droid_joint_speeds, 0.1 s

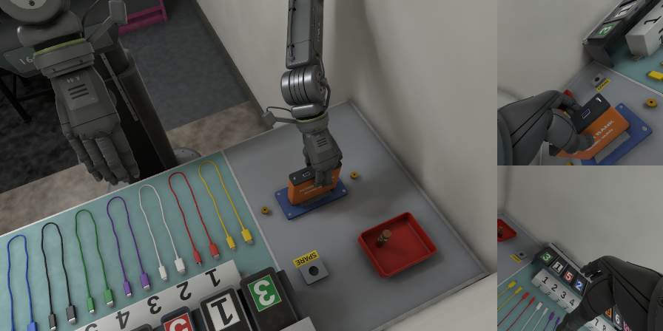R joints 137 5 -113 101 -84 67 -87, 468 74 379, 0 0 -100, 100 0 0, 81, tips 13 -10 103, 18 89 104, 3 90 105, -11 90 102, -24 88 86. L joints 49 80 -71 107 49 -41 44, 493 392 96, 1 1 -100, -100 1 -1, 26, tips 13 -19 105, 21 -58 105, 6 -58 106, -9 -36 47, -18 -35 43. Torso joints 782. Base. Camera 805 147 774, -50 16 -85, 39 92 -6

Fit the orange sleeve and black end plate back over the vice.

[0.00, 0.00, 0.00, 0.01, 0.00, 0.00, 0.00, 0.00, 0.000, 0.000, 0.000, 0.000, 0.000, 0.000, 0.000, 0.000, 0.000, 0.000, 0.000, 0.000, 0.000, 0.000, 0.000, 0.00, 0.00, 0.00, 0.01, 0.00, 0.00, 0.01, 0.62, 0.000, 0.020, 0.000, 0.000, -0.025, 0.001, 0.000, -0.026, 0.000, 0.000, 0.000, 0.000, 0.000, 0.000, 0.000, 0.000, 0.000, 0.000, 0.00]
